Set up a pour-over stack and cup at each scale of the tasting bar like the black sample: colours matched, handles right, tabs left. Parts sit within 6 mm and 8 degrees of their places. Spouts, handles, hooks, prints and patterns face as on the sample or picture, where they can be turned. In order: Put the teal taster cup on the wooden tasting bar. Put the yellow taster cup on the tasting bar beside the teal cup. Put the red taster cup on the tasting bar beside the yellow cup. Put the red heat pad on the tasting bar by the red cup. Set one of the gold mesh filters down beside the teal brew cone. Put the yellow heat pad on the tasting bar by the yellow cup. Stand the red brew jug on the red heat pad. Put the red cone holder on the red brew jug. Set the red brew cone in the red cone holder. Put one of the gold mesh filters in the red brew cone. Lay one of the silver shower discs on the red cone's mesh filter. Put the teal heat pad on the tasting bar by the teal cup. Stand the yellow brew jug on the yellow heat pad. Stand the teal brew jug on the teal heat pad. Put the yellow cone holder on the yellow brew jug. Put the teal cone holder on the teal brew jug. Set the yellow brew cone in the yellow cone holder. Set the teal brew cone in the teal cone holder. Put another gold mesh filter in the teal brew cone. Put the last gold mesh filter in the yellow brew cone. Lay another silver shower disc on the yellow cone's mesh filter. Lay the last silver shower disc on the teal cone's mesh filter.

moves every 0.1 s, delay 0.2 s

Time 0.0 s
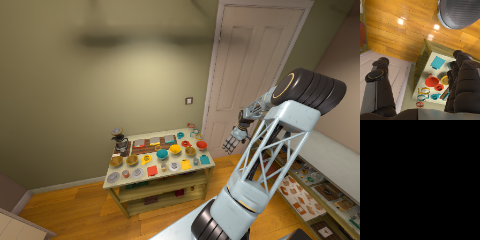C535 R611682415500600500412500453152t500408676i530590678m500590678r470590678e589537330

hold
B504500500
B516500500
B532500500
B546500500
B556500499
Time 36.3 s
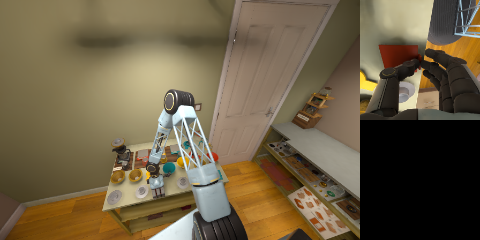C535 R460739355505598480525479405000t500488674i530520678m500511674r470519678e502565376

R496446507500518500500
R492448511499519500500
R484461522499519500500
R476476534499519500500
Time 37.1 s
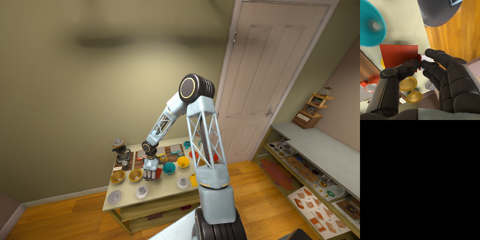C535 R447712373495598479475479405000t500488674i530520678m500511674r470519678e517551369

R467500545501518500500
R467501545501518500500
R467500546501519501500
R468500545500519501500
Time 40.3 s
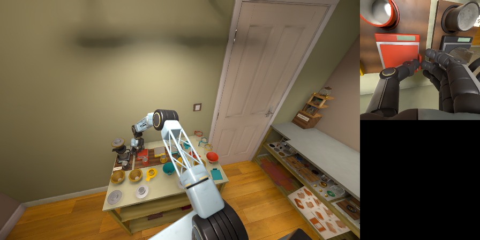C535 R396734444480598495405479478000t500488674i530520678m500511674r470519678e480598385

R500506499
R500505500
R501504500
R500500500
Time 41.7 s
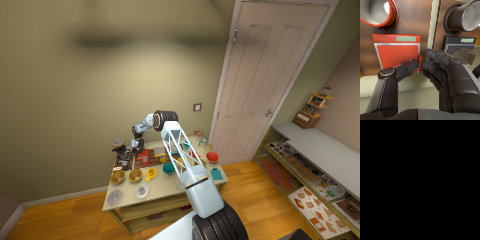C535 R396737444480598495405479478008t500483673i530520678m500514673r470519678e480600385

Rt500495503m500503503
Rt500498504m500498503
Rt500499505m500498503
Rt500499506m500499503
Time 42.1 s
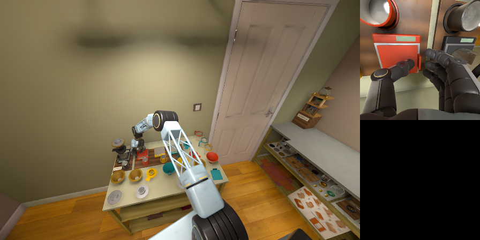C535 R396736444480598495405479478023t500474673i530520678m500521675r470519678e480600385

Rt500500505m500501502
Rt500497505
Rt500495502
Rt500493500
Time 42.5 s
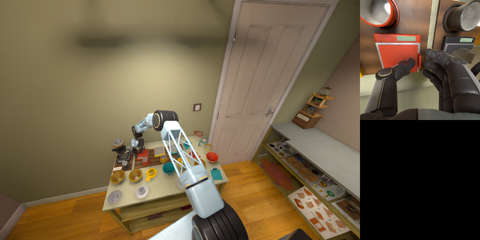C535 R396735444480598496405480478021t500476678i530520678m500521678r470519678e479599385

R501500500t500501497i500501500r500502500
R503488499t500498497i500505500m500504501r500506500
R515480499500501501500t500494498i500508500m500508501r500509500
R534478499500504500500t500490499i500511500m500511500r500511500
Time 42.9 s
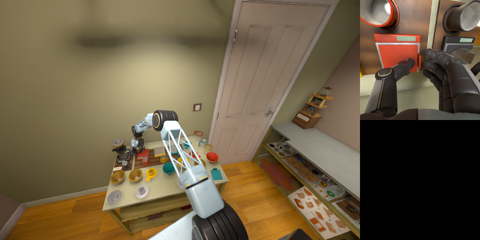C535 R397734443480598495405480478022t500475676i530521678m500521678r470521678e481598384

R551485499500507499500t500488500i500511500m500512500r500511500
R556489499500509498500t500488501i500512500m500511500r500511500
R556491499500511498500t500488501i500512500m500511500r500512500
R556492499499512498500t500488500i500512500m500512500r500512500
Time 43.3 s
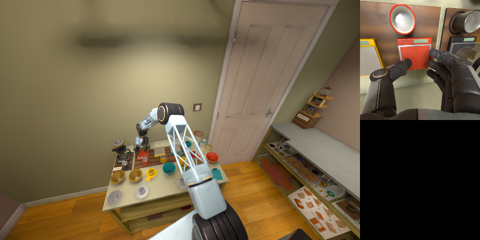C535 R413727443481598498403480486047t500464676i530534678m500534678r470534678e491584384

R556493499499512498500t500488500i500511500m500512500r500512500
R556493499499511498500t500488500i500511500m500512500r500512500
R555493498500511497500t500488500i500512500m500512500r500512500
R555494497500512497500t500487500i500512500m500512500r500511500
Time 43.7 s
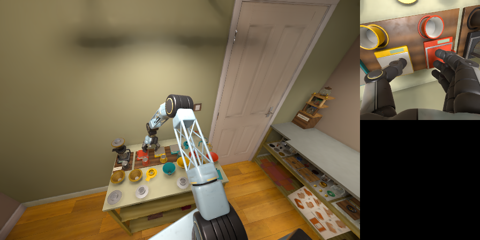C535 R436724443482598500402482502074t500451676i530548678m500548678r470548678e502573382

R555494495499512497500t500487500i500512500m500512500r500511500
R555493493499511498500t500487500i500511500m500511500r500511500
R556493492499511498500t500488500i500511500m500511500r500512500
R555493490499512498500t500490500i500510500m500509500r500510500
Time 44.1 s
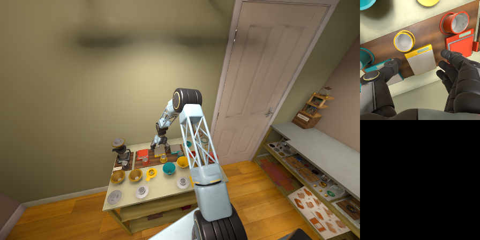C535 R459722441486599503403485518103t500436676i530562679m500563678r470562678e511564378

R554494489499512497500
R554494487499511497500
R554493486499511498500
R553493484499511498500
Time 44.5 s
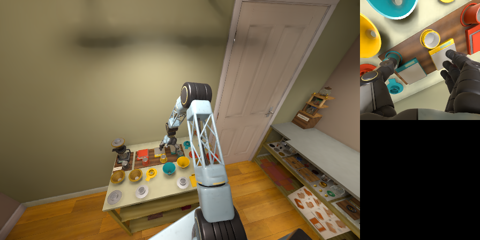C535 R481719437489599504407488534120t500427676i530572679m500571679r470572678e520556374

R553494483498512498500
R551494481498512498500
R552494480499511498500
R552493479499511497500
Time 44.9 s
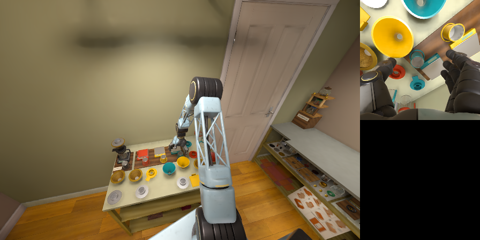C535 R503716430492600504414491549121t500427676i530572679m500571679r470572678e529549369

R551493478498512498500
R550494478498512498500
R551498478498511498500
R550503478498511498500
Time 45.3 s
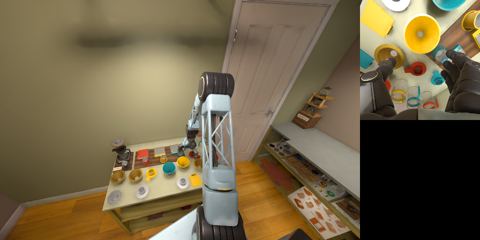C535 R521714422494600504421493561121t500427676i530572679m500571679r470572678e535545364

R545514481498511498500
R536528486499511498500
R523535490498510498500
R511532495499507499500
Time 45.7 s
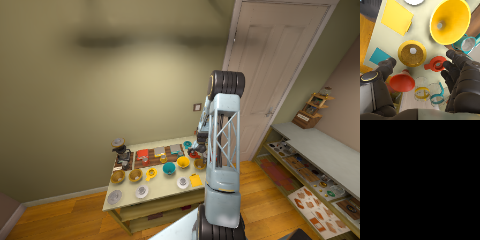C535 R542719414497600503433496574121t500426676i530572679m500571679r470572678e544545363

R504521498500504499500
R501510499500502499500
hold
hold
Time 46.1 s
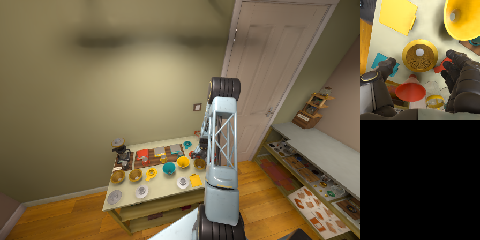C535 R545729412499600501439498579121t500426676i530572679m500571679r470572678e544551369

hold
R501508500
R501517500
R501521499
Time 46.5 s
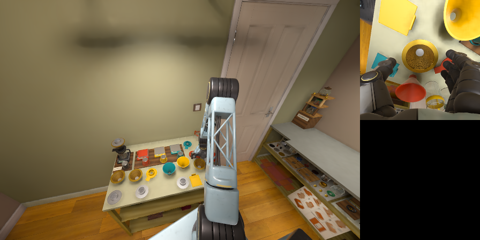C535 R545729412499600502439498579121t500426676i530572679m500571679r470572678e544552370

R501518500
R500510500
R500504500
hold
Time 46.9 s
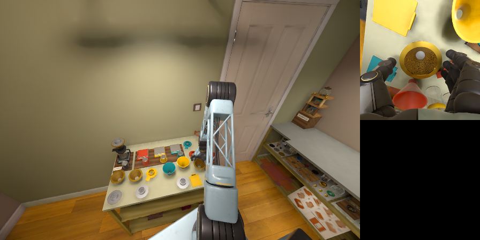C535 R545737412499600501439498579121t500426676i530572679m500571679r470572678e545557374

hold
hold
Rt500506501m500494501
Rm500491501
hold
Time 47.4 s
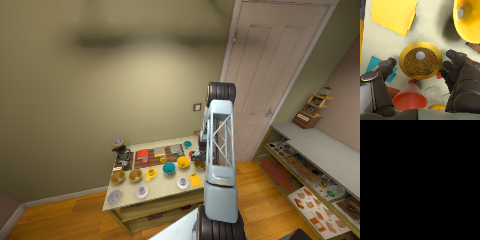C535 R545737412499600501439498579120t500427677i530572679m500570679r470572678e545557375

Rt500504500m500493501
Rm500495500
Rm500494500
hold
Rt500503499
hold
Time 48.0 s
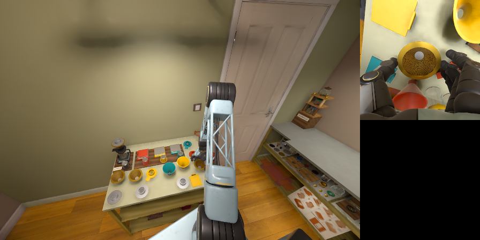C535 R545737412499600501439498579107t500432677i530572679m500562679r470572678e545557374

hold
R499485500
R497470499500499500500
R492455495500498500500
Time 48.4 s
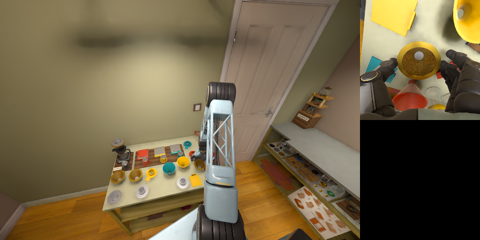C535 R545735412499600501439498579106t500432676i530572679m500562679r470572678e545556373

R485451491500498500500
R475453486500498500500
R465460481499498500500
R457473476499497500500
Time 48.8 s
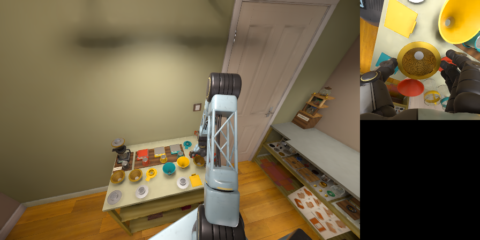C535 R539717409499600502437498578106t500432676i530572679m500562679r470572678e540541360

R452484474
R450491472499498500500
R449492472500497500500
R449493471
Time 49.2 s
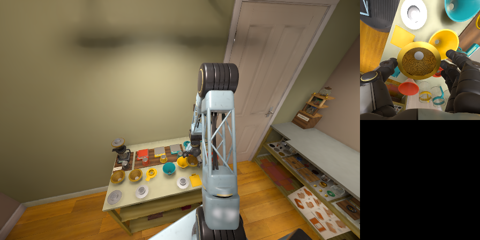C535 R521708398499600502435498576106t500432676i530572679m500562679r470572678e528533350

R449493472500498501500
R449493472499498501500
R450493472499497500500
R450493471499497500500
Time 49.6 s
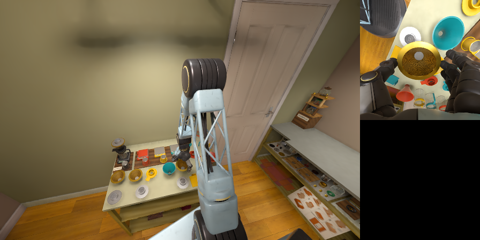C535 R500705387499600502432498573106t500432676i530572679m500562679r470572678e515529343

R449495472
R451503473500498501500
R454514474500497501500
R462531479
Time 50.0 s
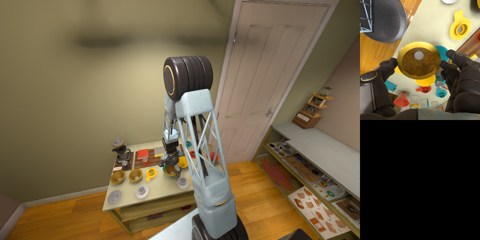C535 R480704376499600502430498571106t500432676i530572679m500562679r470572678e502528335

R471543485499498500500
R483551491500498500500
R491551494500498501500
R496542497500498501500
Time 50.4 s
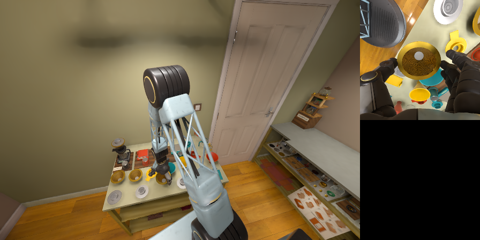C535 R468720368500600501427499569106t500432676i530572679m500562679r470572678e486538343

R499531500
R500516500
hold
hold
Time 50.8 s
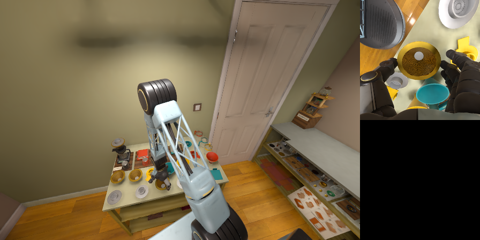C535 R467733368499600501426499567106t500432676i530572679m500562679r470572678e479550352

hold
R500500500
R500501500
R499502501
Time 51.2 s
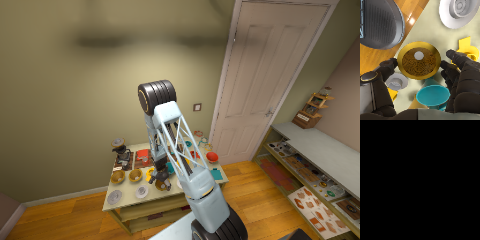C535 R467733368499600501426498567106t500432676i530572679m500562679r470572678e479549352

R499503501
R499504501501500501500
R500505500
R500506500
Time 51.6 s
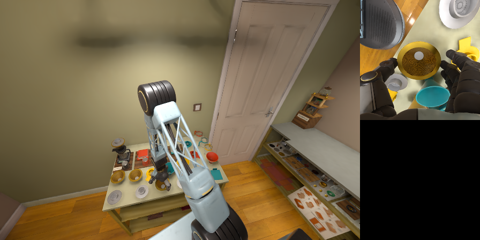C535 R466734368498600501426498567106t500432676i530572679m500562679r470572678e479551353

R500506500
R500506500
R500505500
R500505500
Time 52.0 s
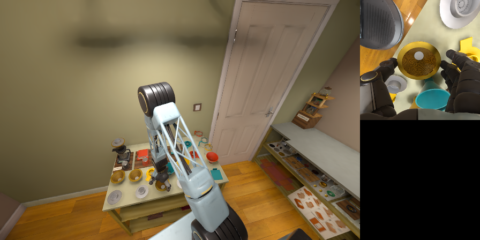C535 R466737368498600502426497567106t500432676i530572679m500562679r470572678e478553355

R500504500
hold
hold
Rt500503500
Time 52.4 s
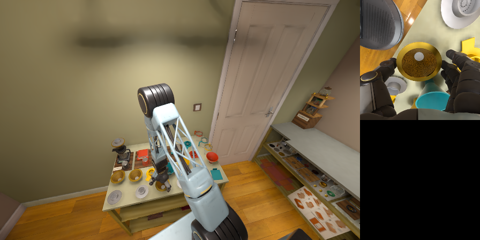C535 R466738368498600502426497567105t500433676i530572679m500561679r470572678e477554356

hold
Rt500502500m500498500
Rt500499500m500499500
Rm500501500
Rt500499500i500501500r500501500
Rt500499500i500502500m500501500r500502500
R500499500t500498500i500503500m500502500r500503500
Rt500497500i500502500r500502500
Ri500501500m500503500r500501500
R500498500t500496501i500499500m500507500r500499500
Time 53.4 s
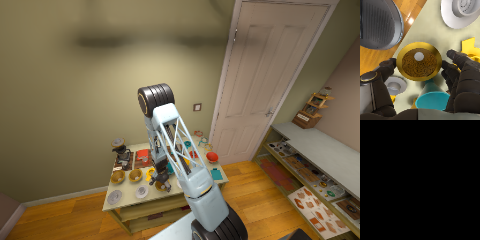C535 R466738368498600502426497567110t500430676i530574679m500563679r470574679e477554356

R500494500t500497500m500507499
R500488500t500497500i500498499m500506499r500498499
R500483500
R500484500r500499500
R500490500
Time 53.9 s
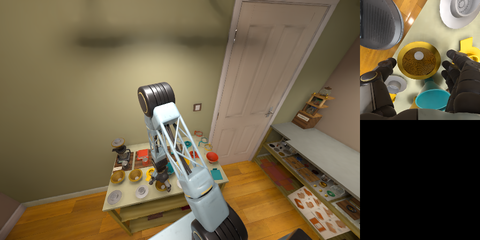C535 R466735368498600502426497567120t500427676i530573678m500571679r470572678e479550353

hold
hold
R503488500t500502500i500498500m500499500r500499500
R507475501499501500500t500505500i500494500m500496500r500496500
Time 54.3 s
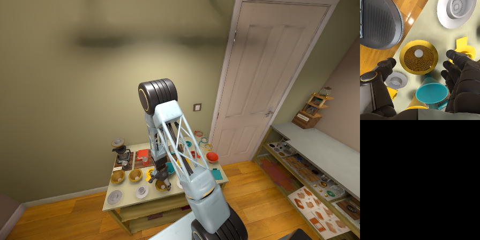C535 R466731368498600502426497567122t500426676i530572678m500571678r470572678e480548351

R517463505499504502500t500508500i500491500m500493500r500492500
R527462510500508504500t500511500i500490500m500490500r500490500
R538466515500510505500i500489500m500489500r500489500e555473491
R542474516499510504500t500507500i500489500m500489500r500489500e551479494
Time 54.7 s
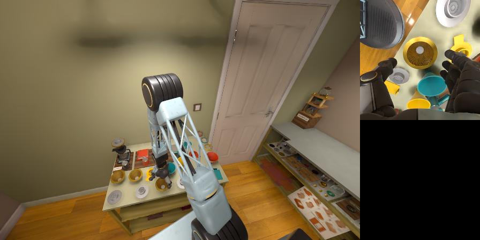C535 R471721370496600501429496570111t500431676i530565678m500566678r470567678e494537346

R541482515499509504500t500505500i500488500m500489500r500488500e546486498
R538487515500508504500t500506500i500488500m500488500r500488500e540491500
R536490513500508504500t500507500i500488500m500488500r500488500
R535493512500507503500t500509500i500489500m500488500r500489500
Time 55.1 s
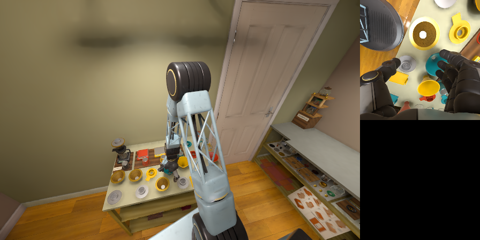C535 R486711376490600502439492579090t500439676i530552678m500553678r470553678e513531344

R535495513500507503500t500509500i500489500m500489500r500489500
R535496514501507503500t500510500i500489500m500489500r500489500
R536498513501508503500t500511500i500488500m500488500r500488500
R536501513501507503500t500511500i500488500m500488500r500488500
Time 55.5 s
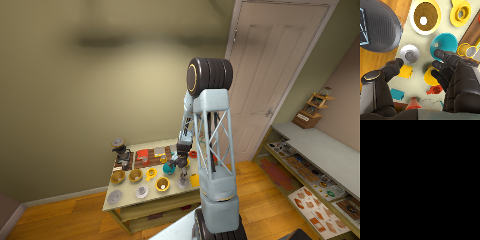C535 R500708381486599504448489585067t500448676i530538678m500539678r470539678e529530345

R535505513501507503500t500512500i500489500m500488500r500488500
R536510513501508504500t500512500i500490500m500493500r500489500
R536515512501508504500t500512500i500495500m500494500r500494500
R535524513501509504500t500512500i500496500m500496500r500496500
